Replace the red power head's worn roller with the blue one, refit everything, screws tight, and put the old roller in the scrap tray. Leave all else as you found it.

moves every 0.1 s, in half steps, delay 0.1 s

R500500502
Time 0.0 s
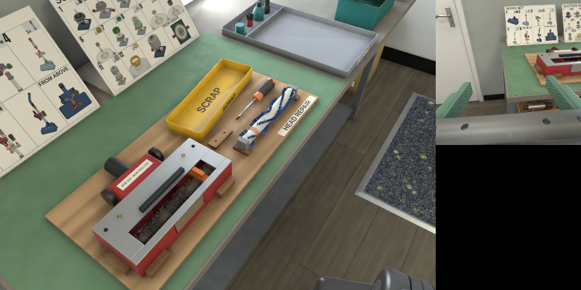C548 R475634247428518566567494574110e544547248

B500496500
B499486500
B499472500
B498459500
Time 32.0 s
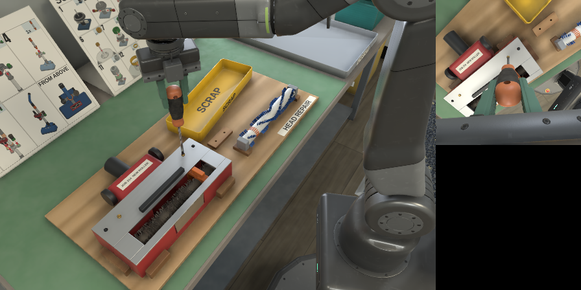C548 R471623393500600500590500543031e551540352

R502506500500388500500
R502506500500430500500
R502506500500474500500
hold
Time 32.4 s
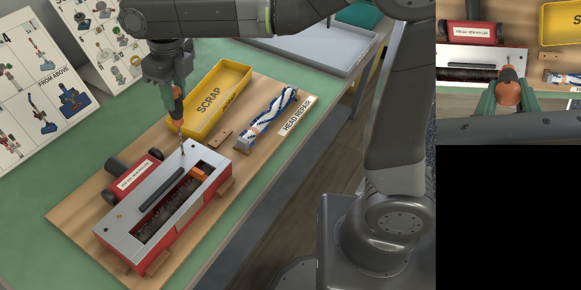C548 R472623393500600500548500588031e551540352

hold
R500498498500504500500
R500490498500516500500
R502490498500556500500
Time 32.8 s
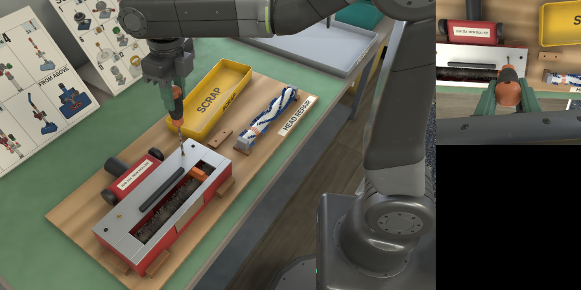C548 R471623393500600500550500587031e551540352

R502494498500594500500
R500498498500612500500
R500498500500616500500
R500498500500616500500
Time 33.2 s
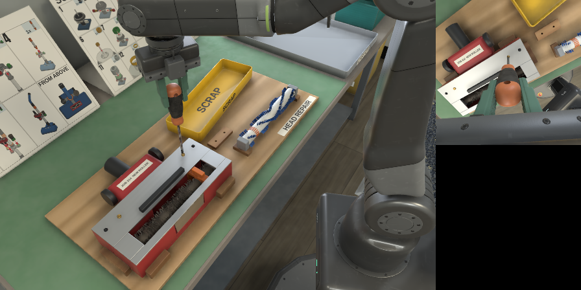C548 R471622393500600500594500534031e551540352

R500498500500616500500
R500500498500616500500
R502500498500618500500
R502498500500618500500
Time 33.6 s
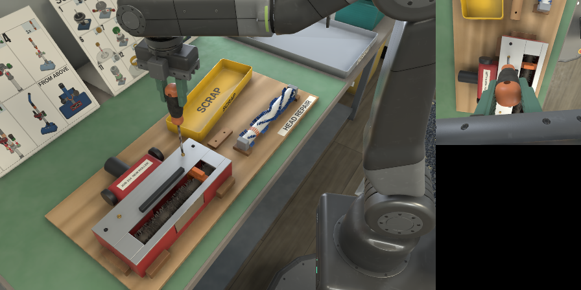C548 R471622393500600500587500450031e551540352

R500498500500616500500
R500498500498616500500
R502498500498616500500
R502500502500616500500
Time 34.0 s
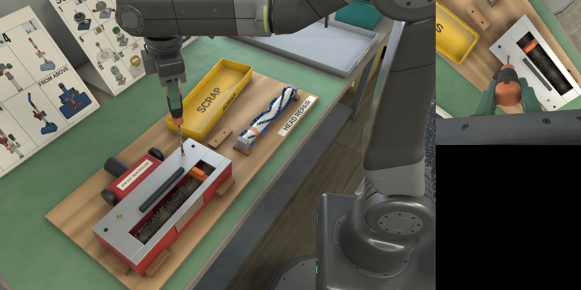C548 R471622393500600500516500401031e551540352

R502500500500616500500
R502498500500616500500
R502498500500618500500
R502500500500618500500
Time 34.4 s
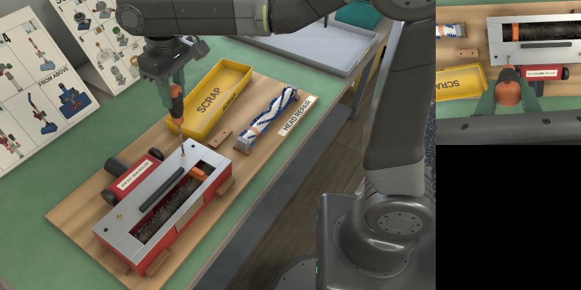C548 R471622393500600500435500424031e551540352

R504500500500616500500
R504498498500616500500
R502498498500616502500
R502498498500616502500
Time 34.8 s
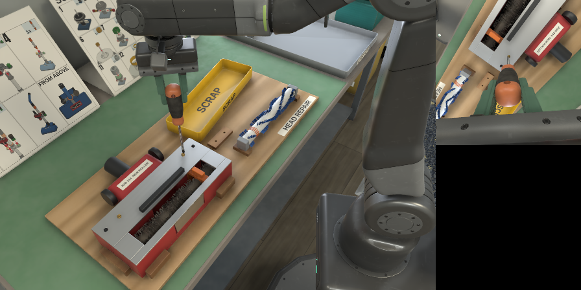C548 R471622393500600500400500502031e551540352

R504500498500608500500
R504506498500568500500
R502514500500516500500
R500510500500456500500
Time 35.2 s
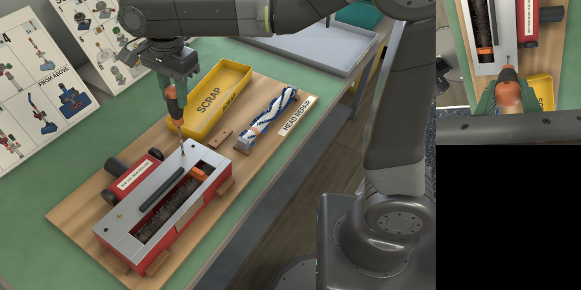C548 R471623393500600500420500560031e551540352

R500506500502408498500
R500506500502384498500
R500506500502380500500
R502506500500380500500
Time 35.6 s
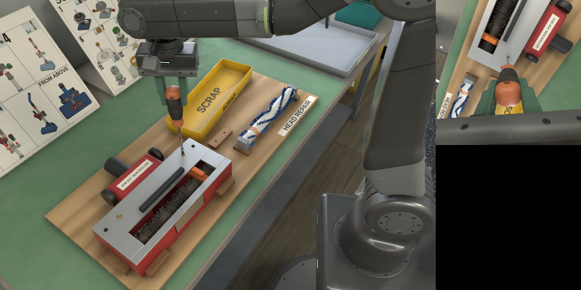C548 R471623393500600500400500497031e551540352

R500506500502380498500
R500506500502380498500
R500506500502380500500
R502506500502380500500
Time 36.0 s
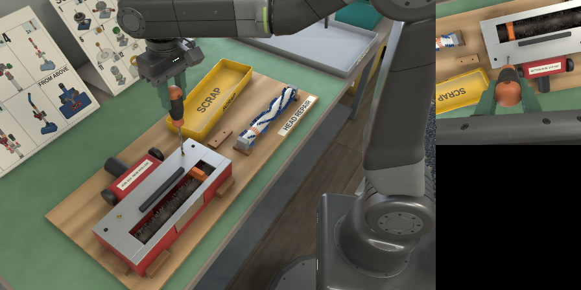C548 R471623393500600500439499421031e550540352

R500506498502380500500
R500506498502380500500
R502506498502378500500
R502506498502378500500
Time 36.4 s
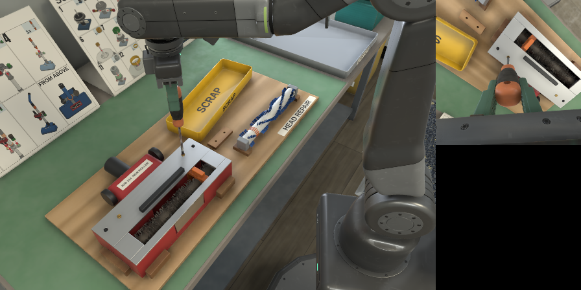C548 R471623393500600500534500406031e551540352

R502506500502380500500
R502506500502380500500
R502506500502380500500
R502506500502380500500
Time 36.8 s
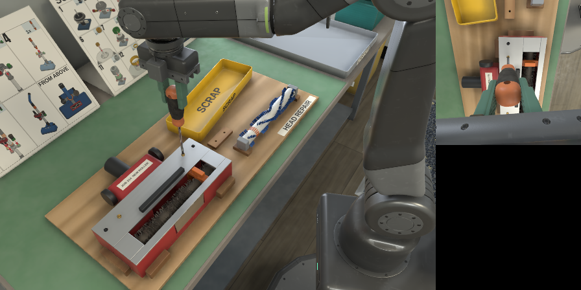C548 R471623393500600500590500457031e551540352

R502506500502380500500
R502506500502380500500
R502506500500380500500
R502506500500380500500
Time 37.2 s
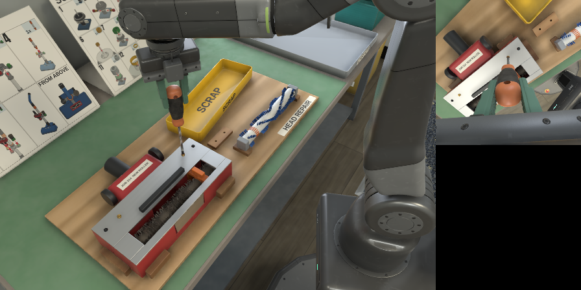C548 R471623393500600500590500543031e551540352

R502506500500388500500
R502506500500428500500
hold
hold
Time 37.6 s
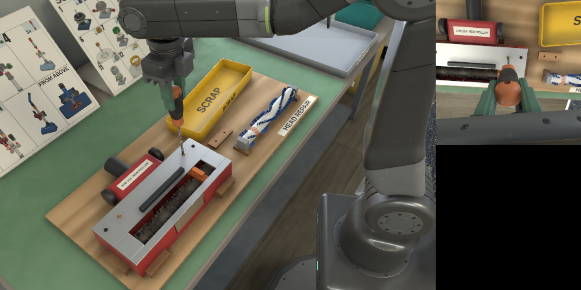C548 R472623393500600500547500588031e551540352

hold
R498488496500508500500
R495472491500524500500
R490472483500556500500
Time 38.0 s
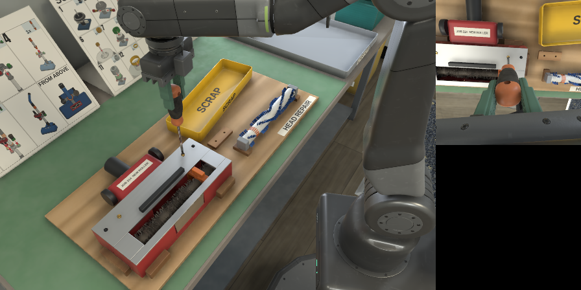C548 R471621392500600500551500586031e551540352

R485486474500588500500
R479496470500604500500
R477496469500608500500
R479496472500608500500
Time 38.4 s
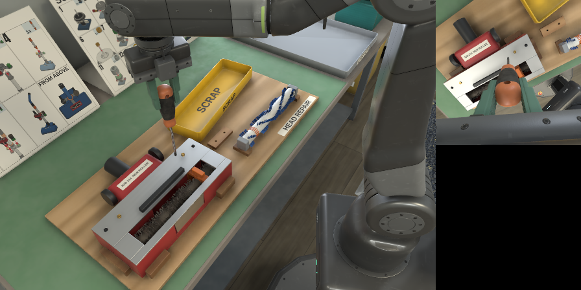C548 R467619387500600500593500537031e550540351

R479496472500608500500
R479496472500608500500
R479496472500608502500
R481494472500608502500
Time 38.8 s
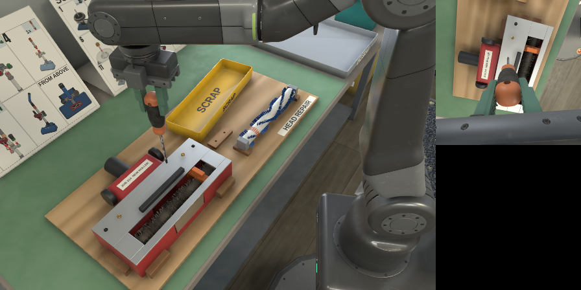C548 R462618381500600500591500458031e547541350

R481494472498608500500
R479496472498608500500
R479496472500608500500
R481496474500608500500
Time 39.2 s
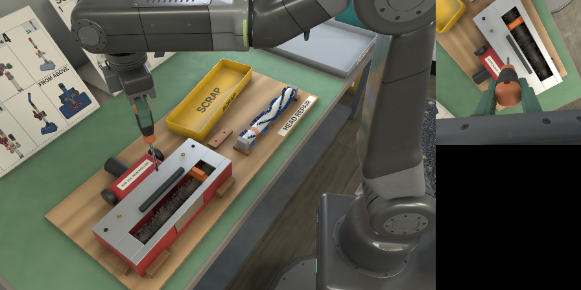C548 R457617375500600500532500405031e545541348

R481494474500608502500
R481496474500608502500
R483496472498608500500
R483496472498608500500
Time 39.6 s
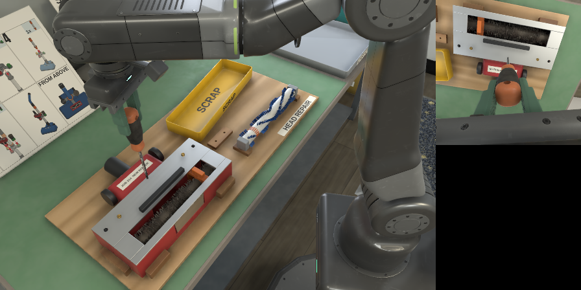C548 R452616369500600500453500412031e542542347

R481494474500608500500
R481494472500608500500
R483496472500608502500
R483496472500608502500
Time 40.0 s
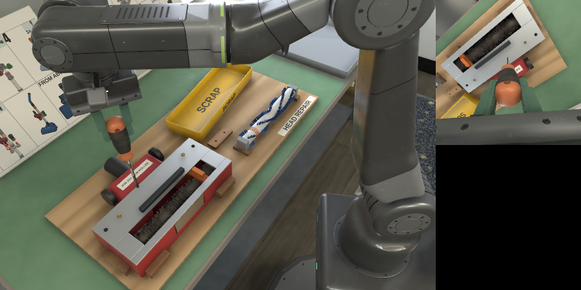C548 R448616363500600500403501474031e538544345

R483494472498608500500
R483494472498610500500
R483496472500608500500
R483496470500606500500
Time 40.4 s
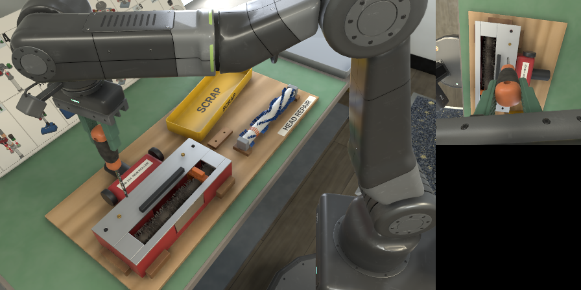C548 R444615357500600500415501553031e535545343

R483494472500602502500
R488496479500580502500
R493498487500556500500
R497498494500530500500
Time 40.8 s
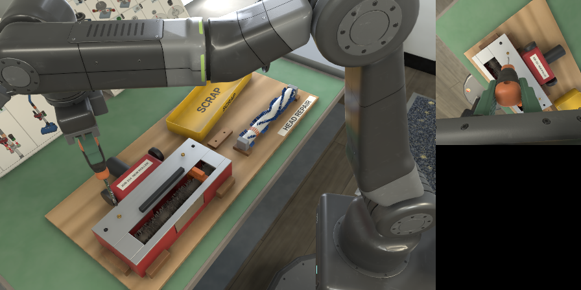C548 R440614351500600500466500594031e532546341

hold
hold
hold
hold
R502520502
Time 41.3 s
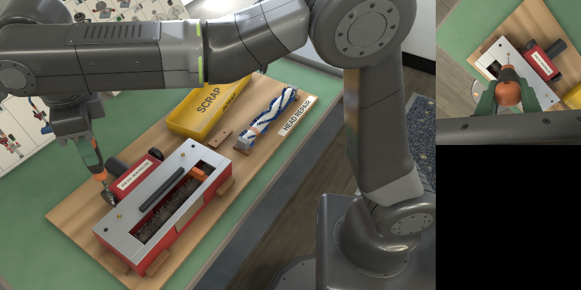C548 R440614351500600500474500596031e531547341

R502540502
R502540500
R502528500
R504522500
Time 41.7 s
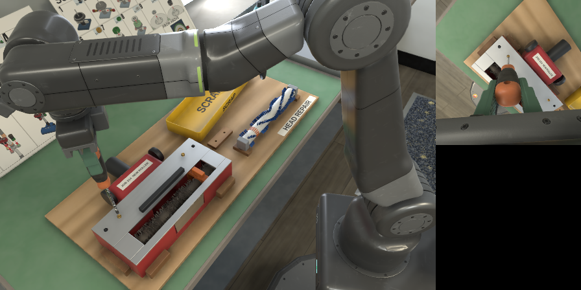C548 R439622351500600500474500596031e530547341

R502518500500492500500
R502510500500452500500
R500510502500408498500
R500510502500388498500
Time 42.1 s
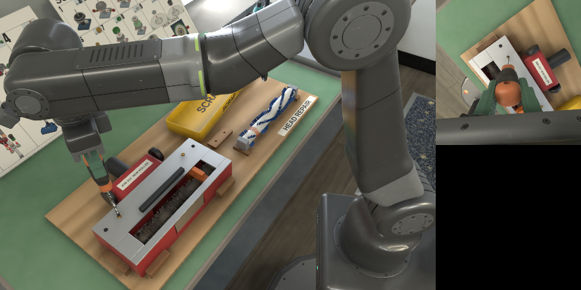C548 R439623351500600500442500582031e530547341

R500510502500384498500
R502508500500384500500
R502508500500384500500
R500508500500382500500
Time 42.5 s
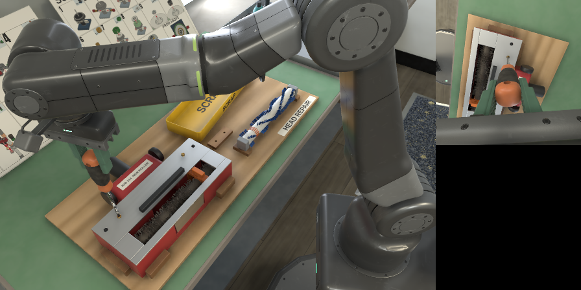C548 R439624351500600500402500520031e530547341

R500508500500382498500
R500508500500384498500
R502508500500384500500
R502508498500382500500
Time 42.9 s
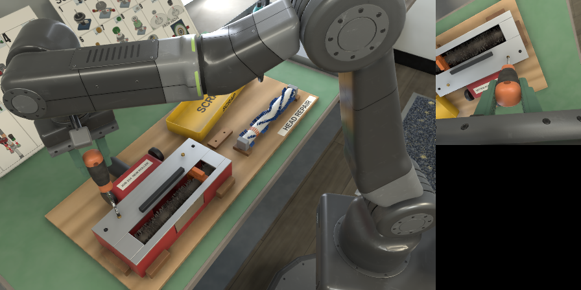C548 R439624351500600500422500437031e529548341

R502508498502382500500
R502508498502384500500
R502508500500384500500
R502508500500382500500
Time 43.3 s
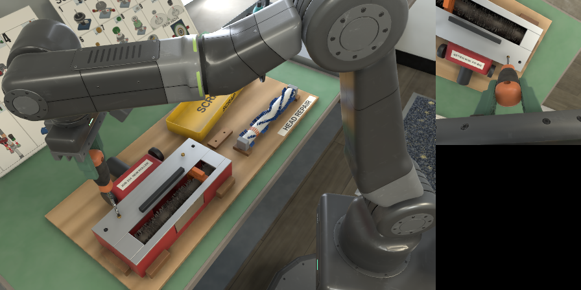C548 R439624351499600500498500400031e530547341

R502508498502382500500
R502508498502384500500
R502508500500392500500
R502508500500432500500
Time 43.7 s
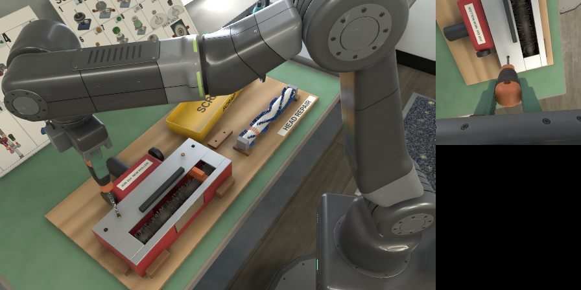C548 R439624350500600500575500434031e530547341

R502508500500474500500
hold
hold
R500498500500506500500
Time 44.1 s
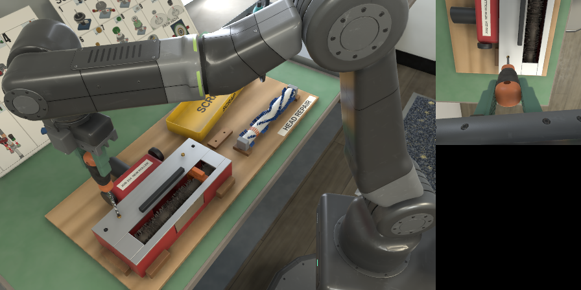C548 R439624351500600499587500450031e530547341

R500490500500518500500
R502490500500554500500
R502492500500588500500
R502496500500604500500
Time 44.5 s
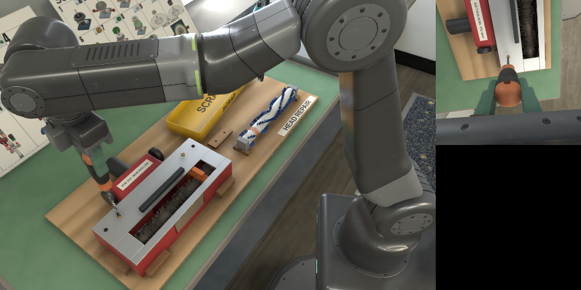C548 R439623351500600500569500428031e530547341

R502498500500608500500
R502498502500608500500
R502498502500608500500
R502500502500608500500
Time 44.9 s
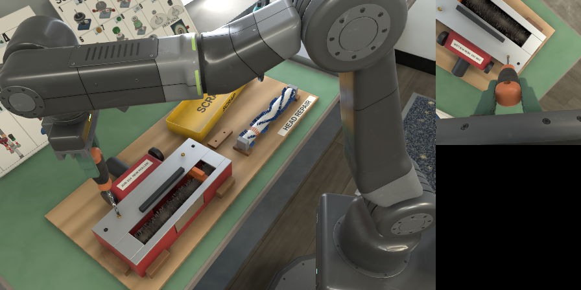C548 R439622351500600500495500400031e530547341

R504500502500608500500
R504498502500608500500
R504498500500608500500
R504498500500608500500
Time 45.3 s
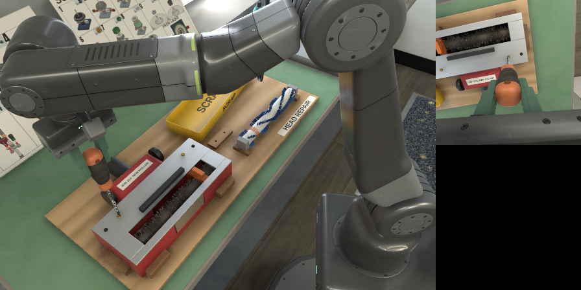C548 R439622351500600500424501435031e529548341

R504498500500608502500
R504498502500608502500
R504498500500608500500
R502498500498608500500
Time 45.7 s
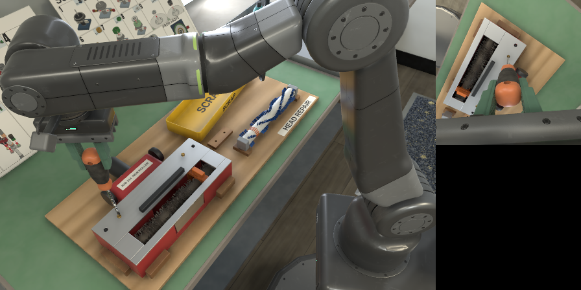C548 R439622351500600500401500511031e530547341

R502500500500600500500
R504508500500562500500
R504514500500514500500
R502510500500456500500
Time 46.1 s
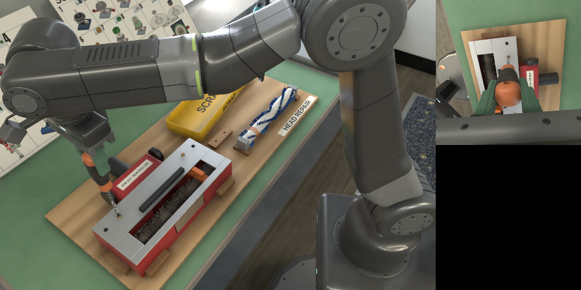C548 R439623351500600500422500563031e530547341

R502506500500408500500
R500506500500386500500
R500506500500382498500
R500506500500380498500
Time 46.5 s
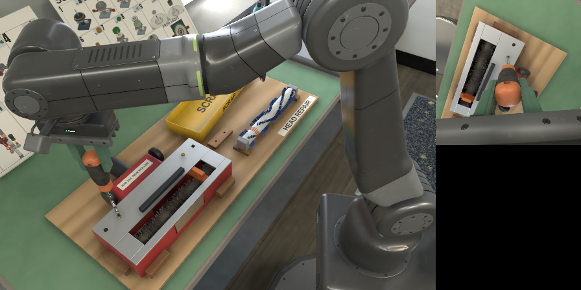C548 R439624351500600500400500502031e530547341

R502506500500380500500
R502506498500382500500
R502506498500382500500
R502506498500380498500
